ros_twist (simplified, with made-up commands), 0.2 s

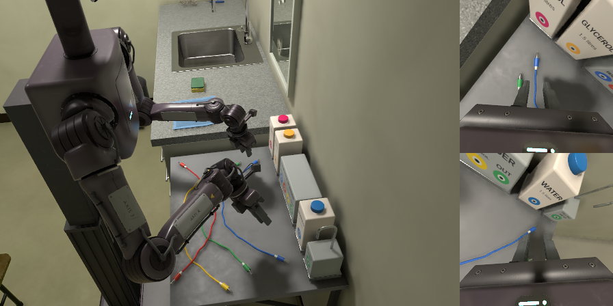R 483 -174 146, 53 -32 -78, 40 -72 57, 26. L 481 195 107, 21 15 -97, 58 -81 0, 26. Base. Camera 337 -855 1057, 6 74 -67, 99 -12 -5

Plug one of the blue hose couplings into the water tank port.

right_twist: {linear: {x: 0.002, y: -0.043, z: -0.055}, angular: {x: 0.55, y: 0.15, z: -1.55}}
right_gripper: {position: 0.026}
left_twist: {linear: {x: 0.000, y: 0.000, z: 0.000}, angular: {x: 0.00, y: 0.00, z: 0.00}}
left_gripper: {position: 0.026}
cmd_vel: {linear: {x: 0.000, y: 0.000}, angular: {z: 0.00}}
